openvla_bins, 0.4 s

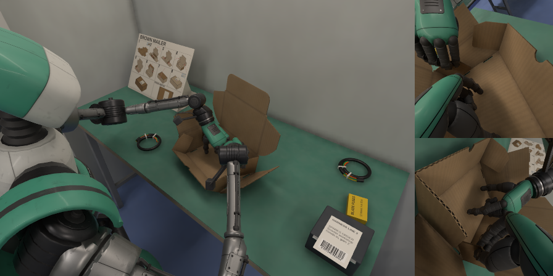R 114 85 839, 58 41 70, -53 -47 71, 0, tips 18 37 124, 20 51 124, 4 49 125, -12 42 117, -28 50 109. L 27 73 939, 4 76 65, -64 -48 60, 54, tips 15 1 125, 15 -94 125, 7 -44 74, -10 -41 66, -21 -39 60. Base. Camera 668, -5 -77 -63

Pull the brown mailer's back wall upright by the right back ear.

126 128 125 127 133 135 0 128 128 128 128 128 128 128 128 128 128 128 128 128 128 128 128 128 128 128 128 128 105 128 128 128 128 128 128 128 128 128 128 128 128 128 128 128 128 128 128
